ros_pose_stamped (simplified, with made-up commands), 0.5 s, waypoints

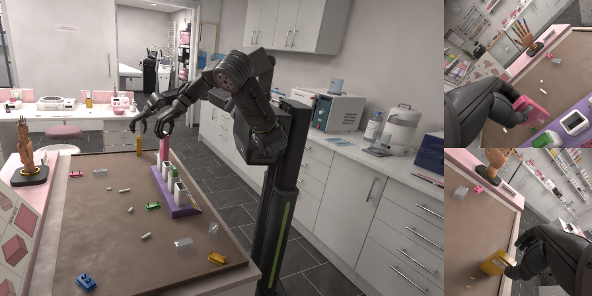R 594 -353 989, 0 0 -100, 100 -3 0, 41, tips 13 13 104, 18 66 105, 4 66 105, -11 67 102, -23 68 92. L 455 48 1109, 0 1 -100, -97 -25 0, 18, tips 13 -25 104, 17 -55 105, 3 -55 105, -11 -53 102, -23 -52 91. Base. Camera 444 1053 1452, -21 -91 -35, -98 18 10
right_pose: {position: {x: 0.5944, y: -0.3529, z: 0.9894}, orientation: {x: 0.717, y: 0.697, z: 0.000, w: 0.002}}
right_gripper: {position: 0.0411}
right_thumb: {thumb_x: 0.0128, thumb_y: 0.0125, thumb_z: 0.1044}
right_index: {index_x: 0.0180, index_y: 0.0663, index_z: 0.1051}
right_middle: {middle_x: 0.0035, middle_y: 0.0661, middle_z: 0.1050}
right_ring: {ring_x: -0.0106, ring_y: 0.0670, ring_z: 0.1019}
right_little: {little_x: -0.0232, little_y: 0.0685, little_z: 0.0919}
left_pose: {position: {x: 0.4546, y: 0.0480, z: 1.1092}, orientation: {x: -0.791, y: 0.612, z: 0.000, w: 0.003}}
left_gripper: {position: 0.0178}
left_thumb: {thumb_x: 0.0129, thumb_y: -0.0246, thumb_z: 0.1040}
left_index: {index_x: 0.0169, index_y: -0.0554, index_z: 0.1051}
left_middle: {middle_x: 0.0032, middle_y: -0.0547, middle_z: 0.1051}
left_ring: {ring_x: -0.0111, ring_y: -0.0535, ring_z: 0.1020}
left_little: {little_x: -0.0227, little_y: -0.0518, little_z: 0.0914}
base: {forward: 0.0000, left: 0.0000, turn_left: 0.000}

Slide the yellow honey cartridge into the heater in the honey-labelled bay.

right_pose: {position: {x: 0.5947, y: -0.3531, z: 0.9891}, orientation: {x: 0.717, y: 0.697, z: 0.000, w: 0.002}}
right_gripper: {position: 0.0412}
right_thumb: {thumb_x: 0.0131, thumb_y: 0.0121, thumb_z: 0.1041}
right_index: {index_x: 0.0183, index_y: 0.0662, index_z: 0.1050}
right_ring: {ring_x: -0.0106, ring_y: 0.0671, ring_z: 0.1020}
right_little: {little_x: -0.0233, little_y: 0.0685, little_z: 0.0919}
left_pose: {position: {x: 0.4382, y: -0.0156, z: 1.0672}, orientation: {x: -0.776, y: 0.630, z: -0.001, w: 0.000}}
left_gripper: {position: 0.0028}
left_thumb: {thumb_x: 0.0111, thumb_y: -0.0446, thumb_z: 0.0971}
left_index: {index_x: 0.0174, index_y: -0.0437, index_z: 0.1010}
left_middle: {middle_x: 0.0035, middle_y: -0.0496, middle_z: 0.1031}
left_ring: {ring_x: -0.0104, ring_y: -0.0496, ring_z: 0.1007}
left_little: {little_x: -0.0226, little_y: -0.0518, little_z: 0.0914}
base: {forward: 0.0000, left: -0.0002, turn_left: 0.000}
